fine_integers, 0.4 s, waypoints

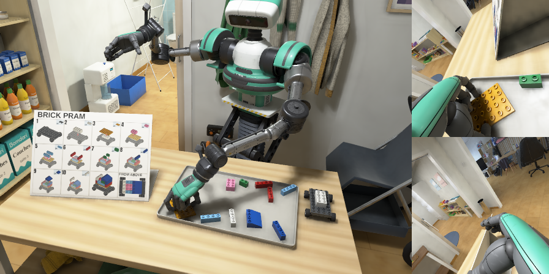R 569 -209 436, 65 68 -34, 71 -70 -3, 96, tips 15 -12 123, 21 106 124, 4 106 125, -13 107 122, -28 104 102. L 676 209 11, 0 0 -100, -90 44 -1, 35, tips 15 -13 112, 16 -81 114, 6 -44 67, -10 -42 60, -22 -41 54. Camera 1230 801 732, -65 -58 -48, -67 74 2
56918,-20874,43590,-20839,-8468,-14349,9600,1496,-1202,12307,2111,10564,12424,395,10633,12533,-1254,10668,12163,-2813,10436,10223,67572,20903,1127,-16633,26636,-97,3476,1545,-1267,11225,1561,-8114,11360,634,-4372,6730,-1038,-4181,5966,-2160,-4088,5404

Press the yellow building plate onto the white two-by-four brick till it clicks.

56891,-20840,43642,-20865,-8433,-14370,9600,1492,-1200,12307,2112,10562,12425,393,10631,12533,-1256,10666,12164,-2815,10434,10224,67571,20908,2127,-16596,26640,-61,1949,1531,-2264,11126,1590,-7113,11151,634,-4372,6629,-1057,-4198,5955,-2116,-4092,5398
